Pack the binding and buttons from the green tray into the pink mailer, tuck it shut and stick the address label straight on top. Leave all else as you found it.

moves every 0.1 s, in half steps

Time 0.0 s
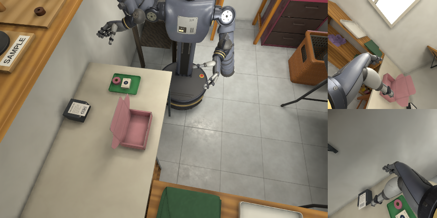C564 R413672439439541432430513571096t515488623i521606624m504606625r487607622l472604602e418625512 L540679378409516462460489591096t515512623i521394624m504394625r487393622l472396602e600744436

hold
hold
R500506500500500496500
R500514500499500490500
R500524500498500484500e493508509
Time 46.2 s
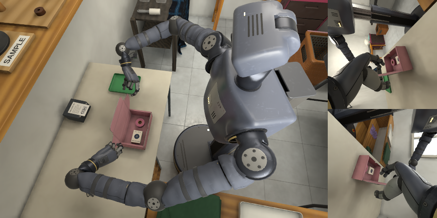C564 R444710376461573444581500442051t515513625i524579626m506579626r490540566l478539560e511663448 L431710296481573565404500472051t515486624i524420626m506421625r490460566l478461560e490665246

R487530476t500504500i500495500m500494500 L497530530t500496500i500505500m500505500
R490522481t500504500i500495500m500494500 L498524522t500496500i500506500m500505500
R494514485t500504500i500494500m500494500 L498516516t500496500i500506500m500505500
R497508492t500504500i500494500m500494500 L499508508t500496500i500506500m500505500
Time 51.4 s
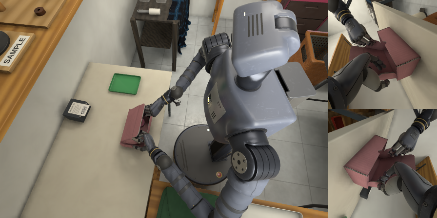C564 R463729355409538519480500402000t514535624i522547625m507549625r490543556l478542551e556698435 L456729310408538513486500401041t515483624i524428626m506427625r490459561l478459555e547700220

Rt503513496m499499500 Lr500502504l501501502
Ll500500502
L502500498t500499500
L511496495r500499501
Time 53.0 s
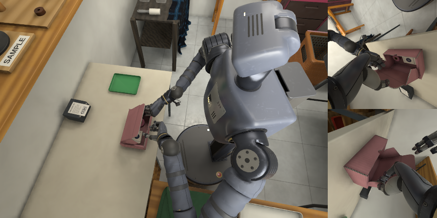C564 R463729355409537519480500402000t514535624i522547625m506550626r490543556l478542551e556698435 L476704317417546531446445436041t515481625i524425626m506425625r490460566l479460560e519676213

L483436540453538509500
L467442543454536513500e398434581
L459450542454536513500
L455456541454534515500
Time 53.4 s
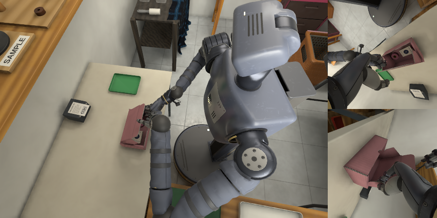C564 R463729355409538519480500402000t514535624i522547625m506550626r490543556l478542551e557698434 L471692324422550536439426471041t515481625i524425626m506425625r490460566l479460560e497661229

L456470535458530513500
L465496528469522511500
L474514517481514508500
L487516507492506503500
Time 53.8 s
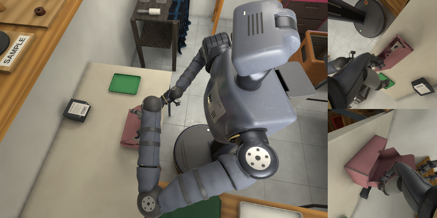C564 R463729355409538519480500402000t514535624i523547625m506550626r490543556l478542551e557698434 L462689332425554538445417507041t515481625i524425626m506425625r490460566l479460560e488652242

L498514500498502502500
Rt504514496i499497498 L504514498502500504500
L508512497502500504500
L512512497501500506500
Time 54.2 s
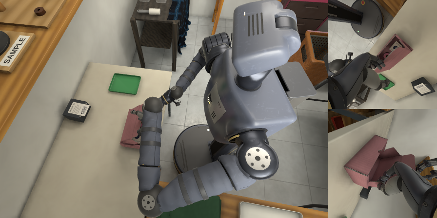C564 R463729355409538519480500402000t515535624i522547625m506550626r490543556l478542551e557698434 L463692332424552538447416509041t515481625i524425626m506425625r490460566l479460560e488653242

L512512497501500508500
L510510499501500506500
L506506499
hold
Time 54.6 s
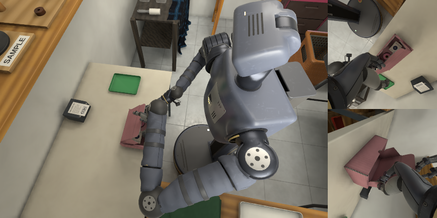C564 R463729355409538519480500402000t515535624i522547625m506550626r490543556l478542551e557698434 L465694332421549538450414508041t515481625i524426625m506425625r490460566l479460560e489655241

Li500498500
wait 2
Rt502508497i500498499 Li500497500
Rt500501500i500499500m500499500
Rt500499500i500501501m500501500
Rt500498500i500503501m500503500
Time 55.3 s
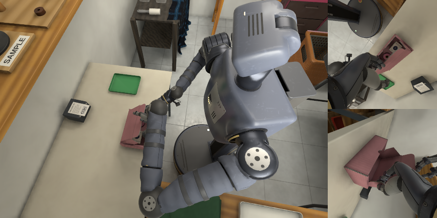C564 R463729355409538519480500402001t515533625i523548625m506550626r490543556l478542551e557698434 L465694331422549538450414508041t515481625i523425625m506425625r490460566l479460560e489655241

Rt500497500i501506502m500505500
Rt500495500i501509501m500509500r500499501l500499501 Li500497501
Rt501487500i500521500m500517500r500499502l500499504
Rt501491500i500517500r500498506l500499503
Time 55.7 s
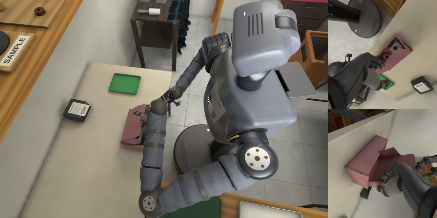C564 R463729355409538519480500402016t515527625i523557627m506560626r490542557l478541552e556698434 L465694331422549538450414508041t515481625i523425626m506425625r490460566l479460560e489655241

Rt500497500r500499504l501499505 Li501497500
Ri501505499r500499507l501499504
Rr500499505l501499504
hold
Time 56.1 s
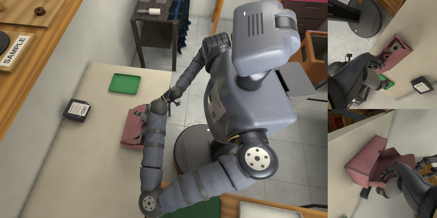C564 R463729355409538519480500402030t515524625i523569626m506569626r490541563l479539557e556698434 L465694332422549538450414508041t515481625i524425625m506425625r490460566l479460560e489655241

Rr500500502
Rr500500501l500500501
R504498498
R512494499 Li500497500
R522490498
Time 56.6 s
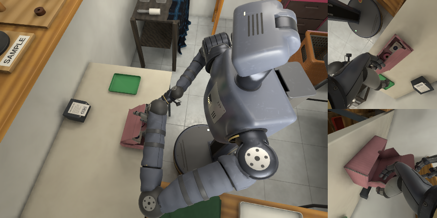C564 R464728355409538519480500402030t515524625i524569626m506569626r490540566l479539560e557698435 L465694332422549538450414508041t515481625i524425625m506425625r490460566l479460560e489655241

R532486500
R537484508
R535486532
R530486558500498502500
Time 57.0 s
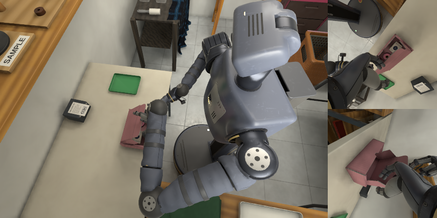C564 R472725358409538519480500402030t515524625i524569626m506569626r490540566l479539560e564694438 L465694331422549538450414508041t515481625i523425625m506425625r490460566l479460560e489655241

R531484580
R524482591498494502500
R502476591496486504500
R471480579494482503500
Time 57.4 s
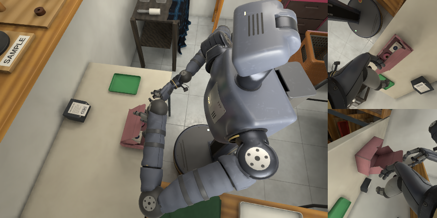C564 R476721377408537511487498401030t515524625i524569626m506569626r490540566l479539560e577676448 L465694332422549538450414508041t515481625i524424625m506425625r490460566l479460560e489655241

R434488553488480499500
R405498524483480492500
R395512502480484482500
R403524489477488471500e373506520
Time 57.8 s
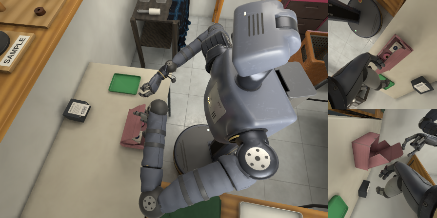C564 R458721382410543493500486401030t515524625i524569626m506569626r490540566l479539560e563677451 L465694332422549538450414508042t515481625i524424625m506425625r490460566l479460560e489655241

R416530480476492461500e378502508 Li501498501
R428534474477494455500e386500497
R442532465479494453500e395500488
R449530454483496452500e402508477
